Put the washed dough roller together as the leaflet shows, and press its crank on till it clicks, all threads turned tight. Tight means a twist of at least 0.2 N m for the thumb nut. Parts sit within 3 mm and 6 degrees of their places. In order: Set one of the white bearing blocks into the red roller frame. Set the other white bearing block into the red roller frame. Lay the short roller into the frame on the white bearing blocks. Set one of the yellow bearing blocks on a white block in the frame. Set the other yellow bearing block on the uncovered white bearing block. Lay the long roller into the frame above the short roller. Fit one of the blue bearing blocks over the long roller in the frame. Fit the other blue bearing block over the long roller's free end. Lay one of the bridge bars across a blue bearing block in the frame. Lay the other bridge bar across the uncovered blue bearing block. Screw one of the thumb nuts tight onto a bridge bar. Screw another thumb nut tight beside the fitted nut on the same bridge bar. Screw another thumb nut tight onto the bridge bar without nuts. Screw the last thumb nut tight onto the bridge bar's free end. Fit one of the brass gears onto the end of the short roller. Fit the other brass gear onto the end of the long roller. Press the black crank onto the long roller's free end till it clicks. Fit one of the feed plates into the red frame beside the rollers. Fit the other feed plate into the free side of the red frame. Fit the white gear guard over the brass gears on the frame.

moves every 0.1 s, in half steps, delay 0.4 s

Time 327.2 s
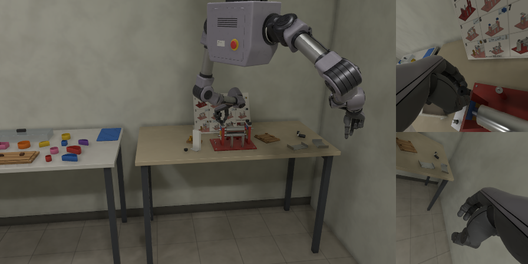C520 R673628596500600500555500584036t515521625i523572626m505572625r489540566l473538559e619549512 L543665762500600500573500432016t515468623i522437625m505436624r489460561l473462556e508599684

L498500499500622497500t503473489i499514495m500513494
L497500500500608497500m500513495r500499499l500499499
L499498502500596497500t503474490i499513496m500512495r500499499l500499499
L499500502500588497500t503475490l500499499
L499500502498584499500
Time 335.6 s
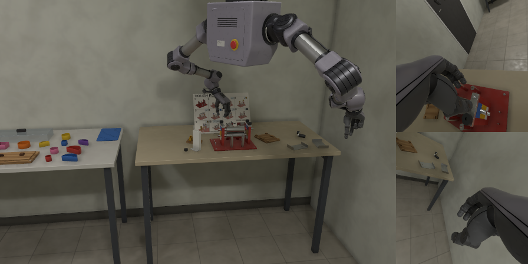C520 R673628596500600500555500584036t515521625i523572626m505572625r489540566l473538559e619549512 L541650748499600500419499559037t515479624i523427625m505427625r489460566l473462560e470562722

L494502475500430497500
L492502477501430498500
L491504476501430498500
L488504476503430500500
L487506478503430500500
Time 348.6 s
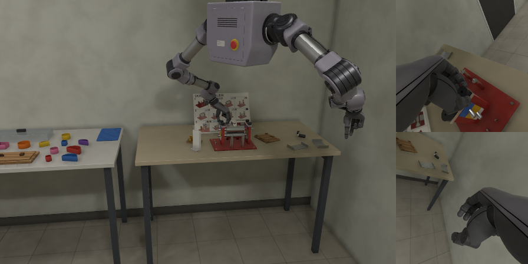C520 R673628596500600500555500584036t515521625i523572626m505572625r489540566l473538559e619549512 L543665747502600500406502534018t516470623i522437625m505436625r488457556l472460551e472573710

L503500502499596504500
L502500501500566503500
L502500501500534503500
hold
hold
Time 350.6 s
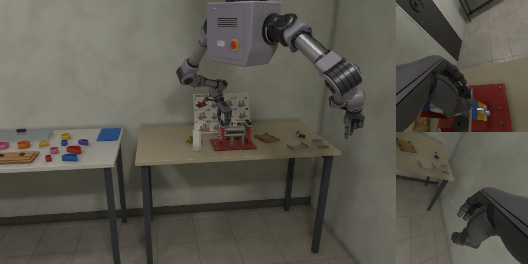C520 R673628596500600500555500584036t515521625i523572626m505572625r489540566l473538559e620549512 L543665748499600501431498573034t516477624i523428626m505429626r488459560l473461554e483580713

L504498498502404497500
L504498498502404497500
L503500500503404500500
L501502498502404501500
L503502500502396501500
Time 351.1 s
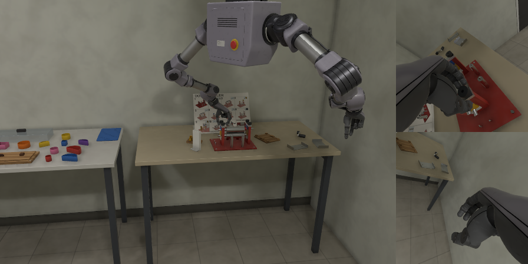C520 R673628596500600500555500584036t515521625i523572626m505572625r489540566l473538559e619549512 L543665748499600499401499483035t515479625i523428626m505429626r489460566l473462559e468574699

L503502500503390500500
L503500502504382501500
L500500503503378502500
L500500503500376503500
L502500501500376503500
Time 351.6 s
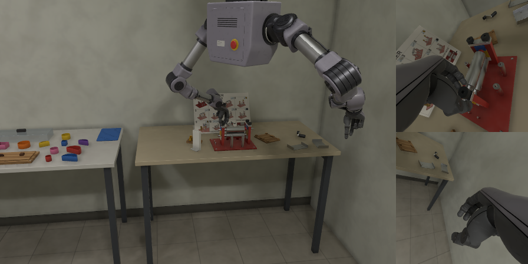C520 R673628596500600500555500584036t515521625i523572626m505572625r489540566l473538559e619549512 L544664747500600498448499415035t515479625i523428626m505429626r489460566l473462559e475585676

L502500501500376503500
L502498501500386503500
L500498500500412503500
L497498500498444503500
L498500499498474503500
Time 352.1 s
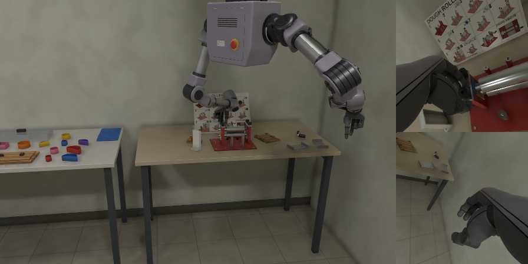C520 R673628596500600500555500584036t515521625i523572626m505572625r489540566l473538559e619549512 L544665748502600500548499412035t515479625i523428626m505429626r489460566l473462559e500597668

L500500500499490502500
hold
L500500500
Lt500495500i500504500m500504500
L500500500500502500500t500493500i499506500m500506500
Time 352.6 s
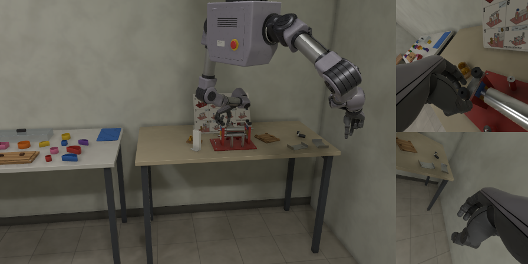C520 R673628596500600500555500584036t515521625i523572626m505572625r489540566l473538559e619549512 L544664748501600501592500461035t515479625i523428626m505429626r489460566l473462559e514600677

Lt500493500i499506500m500506500
L501500498500502500500
L501500498500504500500t501494498i500503499m500503499
L500500500500506500500t501489496i500505498m500506497r500500497l500500498
L500500500500510500500t501488496i500506498
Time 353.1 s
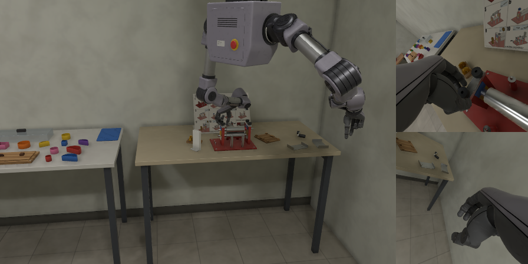C520 R673628596500600500555500584036t515521625i523572626m505572625r489540566l473538559e619549512 L544664748500600500592500461025t515473625i522433626m505433626r489460566l473462559e515600678

L500500500500518500500r500500497l500500498
L500498500500534500500r500500497l500500498
L500498500500558500500l500500498
L500500500500584500500r500500497l500500498
L498500499500604500500i500506499m500506498r500499497l500500498
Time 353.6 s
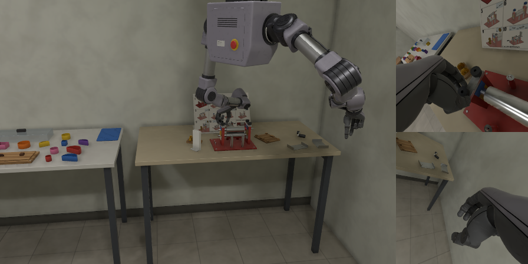C520 R673628596500600500555500584036t515521625i523572626m505572625r489540566l473538559e619549512 L544665748500600500590500456018t515469624i522436625m505436625r489460563l473462557e514600677

L498498499501616498500t501487497m500507498l500499498
L498498499501620498500t501485496i499507498r500499498l500499498
L498500499501622498500r500499498l500499498
L498500499501620498500m500507497l500499498
L498500499500618497500r500499499
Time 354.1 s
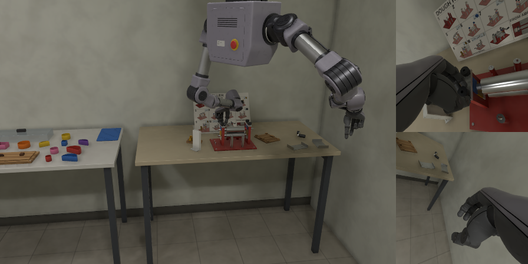C520 R673628596500600500555500584036t515521625i523572626m505572625r489540566l473538559e619549512 L544665748500600499544500410018t515469624i522436625m505436625r488459559l473462554e502598669

L498500499498608499500
L497500500498598499500
L499500502498594499500
L499500502498596499500
L499500502498596499500
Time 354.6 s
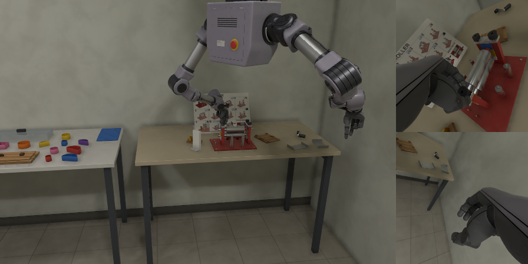C520 R673628596500600500555500584036t515521625i523572626m505572625r489540566l473538559e619549512 L544665747499600500444500417018t515469624i522436625m505436625r488458556l472460551e477587674

L499500502498598499500
L499500502497602500500
L499498502497608500500
L499498502496614499500
L500498503496622499500t500485495
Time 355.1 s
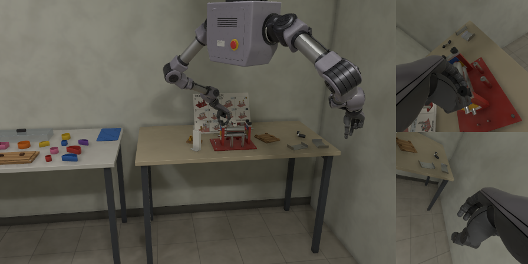C520 R673628596500600500555500584036t515521625i523572626m505572625r489540566l473538559e619549512 L544665747499600501401500486018t515469624i522436625m505436625r488457556l472460551e468576696

L502500501497620500500
L502500501499622502500
L502498501498618503500
L502498501498598503500
L503498500498572503500
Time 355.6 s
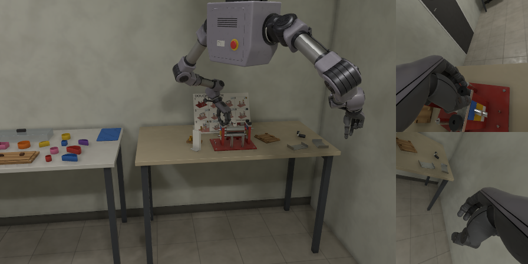C520 R673628596500600500555500584036t515521625i523572626m505572625r489540566l473538559e619549512 L543665748501600501434500575018t515469624i522436625m505436625r488457556l472460551e480578713

L503498500499540502500
L501498498499518502500
hold
hold
Lt500488496i500506498m500506498
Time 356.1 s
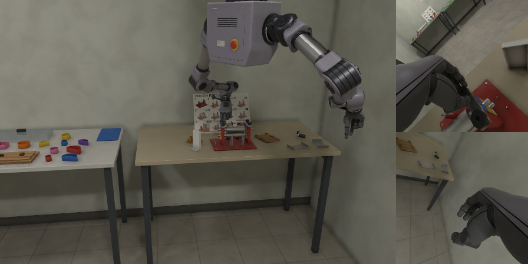C520 R673628596500600500555500584036t515521625i523572626m505572625r489540566l473538559e619549512 L543665748501600500511500599018t515469624i522436625m505436625r488457556l472460551e504590712

L500500500500498503500t500495499i500502499m500502499
L500500500502492501500t501500500i500499500m500499500
L500498500500484500500t500501500
L500500500500458500500i500499500m500499500
L500500500500430500500i500499500m500499500
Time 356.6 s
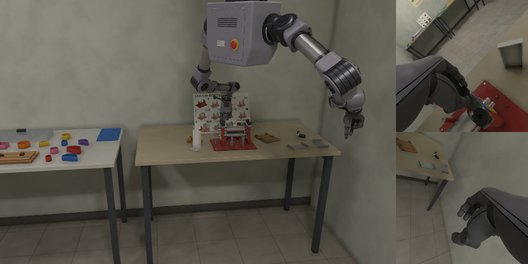C520 R673628596500600500555500584036t515521625i523572626m505572625r489540566l473538559e619549512 L543665748501600500514500599018t515470624i522436625m505436625r488457556l472460551e506591711

L498500499500404500500t500502500i500497500m500497500
L497500498500386497500t500507500i501494500m500494500r500501502l500501502
L500500497500378497500r500501505l500501504
L500498497500376497500i500497500r500501505l501502505
L501498498500380497500r500501506l500501505
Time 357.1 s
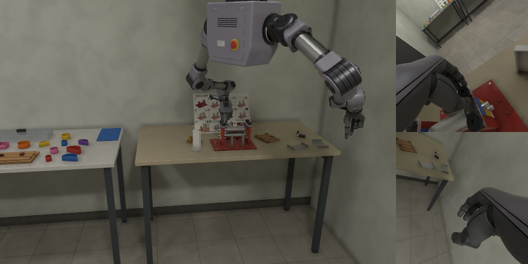C520 R673628596500600500555500584036t515521625i523572626m505572625r489540566l473538559e619549512 L544665748499600501478499597023t515472624i522434625m505434625r488457556l472460551e500588713

L500500497501380498500r500501505l500501504
L502500497502392497500
L504500495502398497500
L504498498502406497500
L503500500504406498500
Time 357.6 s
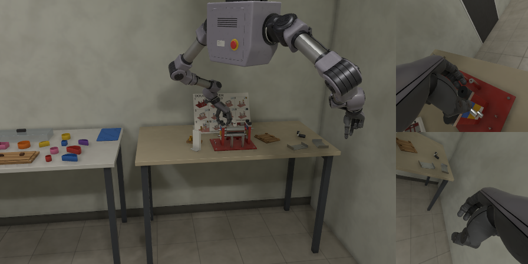C520 R673628596500600500555500584036t515521625i523572626m505572625r489540566l473538559e619549512 L543665748498600499404499529035t515478624i523428625m505428625r489459563l473462557e474575711

L503500500503406500500
L504502498503402500500
L503500500503398500500
L503500500503390502500
L503500502503382502500
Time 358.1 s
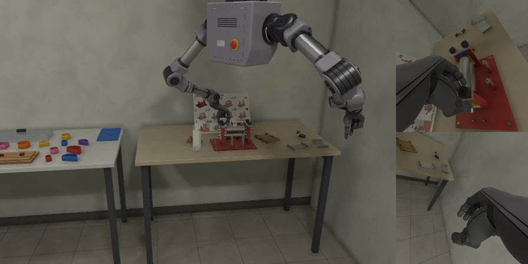C520 R673628596500600500555500584036t515521625i523572626m505572625r489540566l473538559e619549512 L544665747500600499416499445035t515478624i523428625m505428625r489460565l473463559e469579689

L505500504502378501500
L502500504502378501500
L500500503502376501500
L502500501500376503500
L502498501499388504500
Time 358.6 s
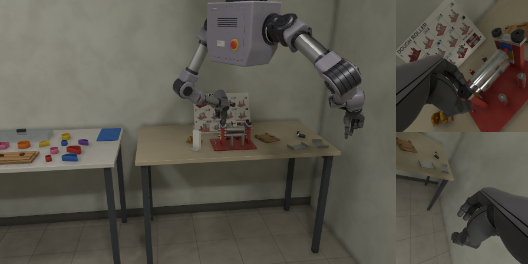C520 R673628596500600500555500584036t515521625i523572626m505572625r489540566l473538559e619549512 L544665747501600499495499400035t515478624i523428625m505428625r489460565l473463559e484591670

L500496503499414504500
L499498502499444504500
L498500499500472503500
hold
hold
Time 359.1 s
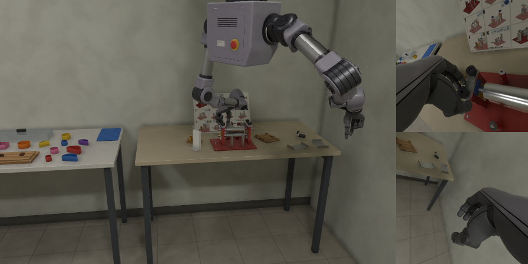C520 R673628596500600500555500584036t515521625i523572626m505572625r489540566l473538559e619549512 L544665748502600500583499444035t515478624i523428625m505428625r489460565l473463559e509600673

hold
L500500503497502500500t500497500i500502500m500503500
Lt500494500i499505500m500506500
Lt500496500i499508500m500504500
L500500500500502500500t500496500i500504500m500505500
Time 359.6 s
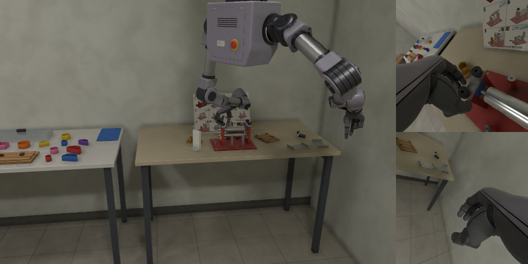C520 R673628596500600500555500584036t515521625i523572626m505572625r489540566l473538559e619549512 L544665748500600501592500460035t515478624i523428625m505428625r489460565l473463559e515600677

L500500500500504500500t500497500i500504500m500504500
L500500500500508500500t500497500m500504500
L501500498500516500500t500501500i500500501m500501500
L500500497500526500500t501494499i500502500m500503499
L500500497500548500500t501488497i500505498m500506498r500500497l500500498
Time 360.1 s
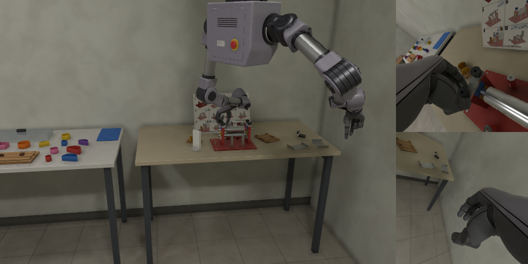C520 R673628596500600500555500584036t515521625i523572626m505572625r489540566l473538559e619549512 L544665748500600499591500459023t515473624i522435625m505434625r489460565l473463559e515600678

L501500498501572498500t501489497
L501500498501596498500t500489497i499506498m500507497r500500497l500500497
L500500500501610498500t500488497i499508498m500508497r500500497
L500500500501618498500t500486496l500500498
L498500499500622497500t501484495i499508498m500509497r500500497l500500498
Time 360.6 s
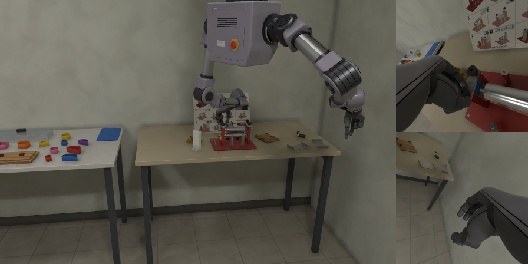C520 R673628596500600500555500584036t515521625i523572626m505572625r489540566l473538559e619549512 L544665748500600499577500436019t515470624i522436625m505436625r489459564l473463558e511600674

L498500499500620497500m500508497r500499497l500500498
L498498499500620497500l500499498
L498500499500612497500r500499498l500499498
L498500499500604497500
L497500500500596497500
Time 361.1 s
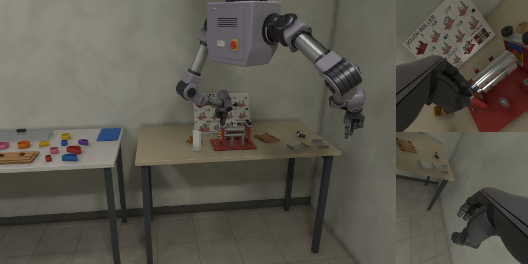C520 R673628596500600500555500584036t515521625i523572626m505572625r489540566l473538559e619549512 L544665747499600499489499401018t515470624i522437625m505437625r489459559l473463554e489593668

L497500500498594499500r500499499l500499499
L497500500498594499500
L499500502497596500500
L499500502497598500500
L499500502496604499500
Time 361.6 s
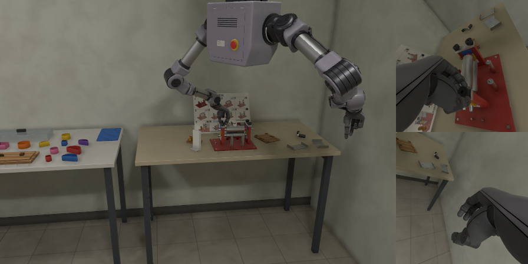C520 R673628596500600500555500584036t515521625i523572626m505572625r489540566l473538559e619549512 L544665747500600500414500449018t515470624i522437625m505437625r488458557l473462552e470581685

L499498502497612498500
L499498502497622498500
L500500503497622500500
L500500503499620502500
L500500503499622502500
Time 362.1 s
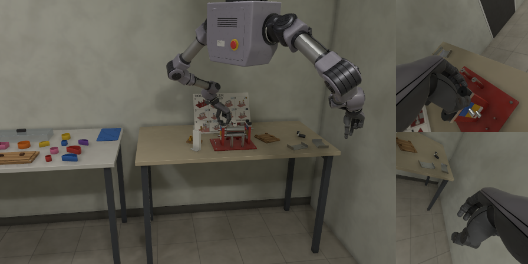C520 R673628596500600500555500584036t515521625i523572626m505572625r489540566l473538559e619549512 L543665747500600501406499533018t516470624i522437625m505437625r488457556l472461551e471574708

L500498503498606503500t500485496l500499499
L502498501498584503500
L502498501498554503500
L502498501500524503500
Lt500486496i500507498
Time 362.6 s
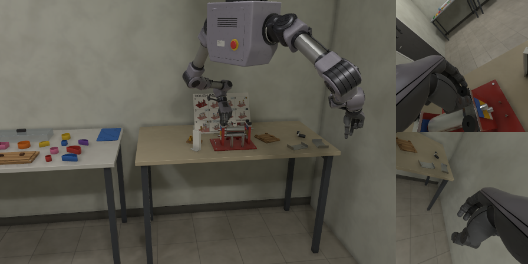C520 R673628596500600500555500584036t515521625i523572626m505572625r489540566l473538559e619549512 L543665748502600500482500598018t515470624i522437625m505437625r488457556l472461551e495586713

hold
Lt499487496m500507497
Lt500494498i500503499m500504499
Lt501500500i500501500m500501500
L500500500500496500500t500501500i500499500m500499500
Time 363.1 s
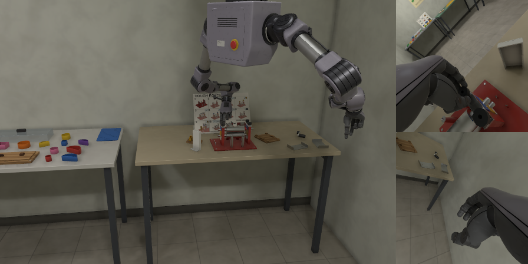C520 R673628596500600500555500584036t515521625i523572626m505572625r489540566l473538559e619549512 L543665748500600500514500599018t515470624i522437625m505437625r488457556l472460550e507591711

L500500500500490500500
L499500502500472500500t500501500i500499500m500499500
L500500500500444500500t500501500i500499500m500499500
L497500500500416500500t500505500i500495500m500495500
L498500499500394500500t500506500i501492499m500493499r500502505l500501504
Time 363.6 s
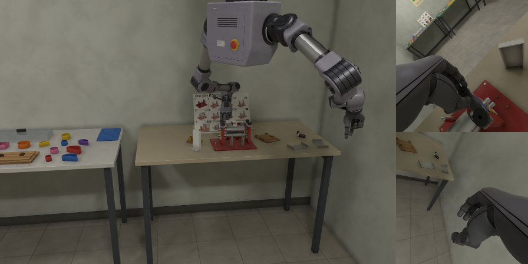C520 R673628596500600500555500584036t515521625i523572626m505572625r489540566l473538559e619549512 L543665748500600500512500599021t515472624i522435626m505435626r488457556l472460550e507591711

L500500497500380500500i501494500m500495500r500501505l500501505
L500500497500376497500i500498500r500501505l500501505
L500500497500376497500r500501505l500501504
L500500497501378498500r500501505l500501504
L501500496501386498500l500501503
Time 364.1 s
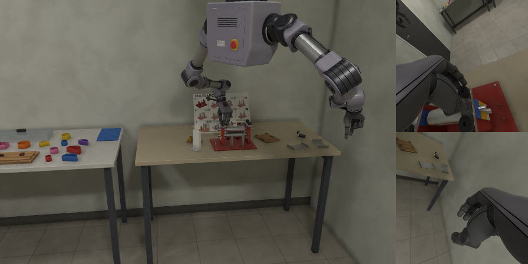C520 R673628596500600500555500584036t515521625i523572626m505572625r489540566l473538559e619549512 L543665748499600500450499587033t515477624i523429625m505429625r488459559l472461553e492585714

L502498497502394497500
L504498498502402497500
L504500498504404498500
L502500497503404500500
L501500498503404500500
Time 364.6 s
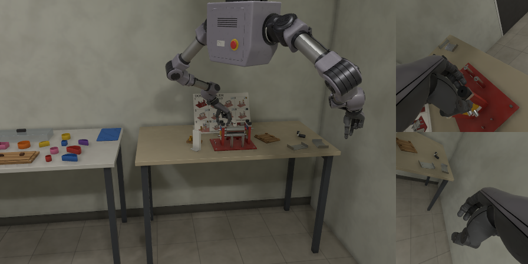C520 R673628596500600500555500584036t515521625i523572626m505572625r489540566l473538559e619549512 L543665747498600498400498500035t515478624i523428625m505428626r489460566l473462559e470574706

L503502500503400502500
L503502500503394502500
L504500501503388502500
L500500503503380502500
L503500502503374502500
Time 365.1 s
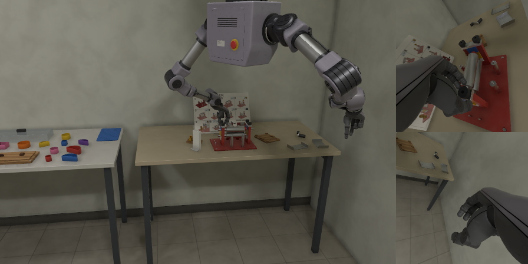C520 R673628596500600500555500584036t515521625i523572626m505572625r489540566l473538559e619549512 L544665747500600498434499425035t515478624i523428625m505428626r489460566l473462559e471582682

L500500503500374503500
L500498503500378503500
L500498503500378503500
L500500500499400504500
L500498500499424504500
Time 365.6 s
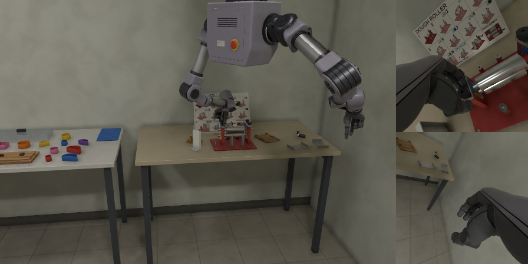C520 R673628596500600500555500584036t515521625i523572626m505572625r489540566l473538559e619549512 L544665748501600499530499404035t515478624i523428625m505429625r489460566l473462559e493594668

L500498500499460504500
hold
L498500499499496502500
hold
L500500500
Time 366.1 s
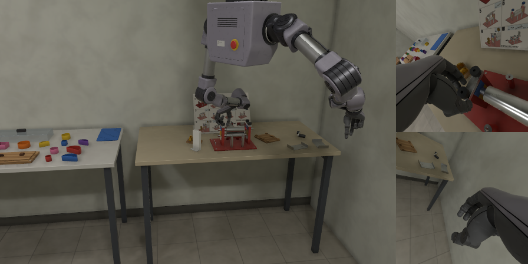C520 R673628596500600500555500584036t515521625i523572626m505572625r489540566l473538559e619549512 L544665748501600500591499460035t515478624i523428625m505428625r489460566l473462559e514600677

Lt500499500i500501500m500502500
Lt500495500i500505500m500505500
L500500500500502500500m500505500
Lt500496500i500505500m500506500
L500500500500504500500t500496500i500505500m500505500
L500500500500504500500t500496500i500505500
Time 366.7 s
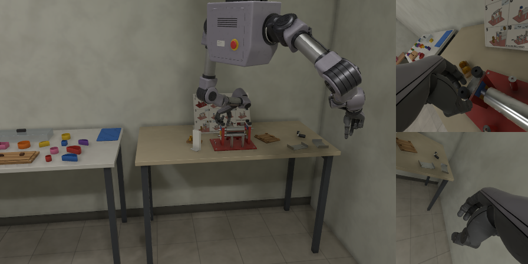C520 R673628596500600500555500584036t515521625i523572626m505572625r489540566l473538559e619549512 L544665748500600500593500463034t515478624i523428625m505429626r489460566l473462559e515601678

L500500500500506500500t500496500m500500499
L501500498500514500500t500496499i500502499m500504498
L501500498500524500500t501489497i500505498m500507497r500500497l500500498
L501500498500546500500
L500500500500570500500i500506498m500507498r500500497l500500497
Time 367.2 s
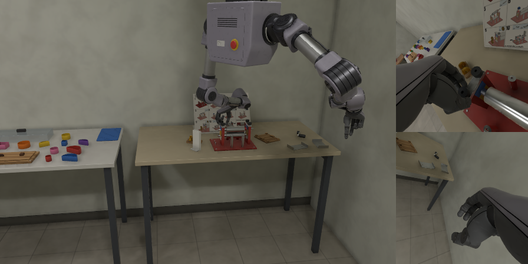C520 R673628596500600500555500584036t515521625i523572626m505572625r489540566l473538559e619549512 L544665748500600500592500461021t515472624i522436626m505436626r489460566l473462559e515600678

L500500500501594498500t500489496i499507498m500508497r500500497
L500500500501612498500t500487496i499508498m500509497l500500498
L500500497501620498500t500485495r500500497l500500498
L500500497500622497500t500484495m500509497r500499497l500500498
L497500498500620497500l500499498
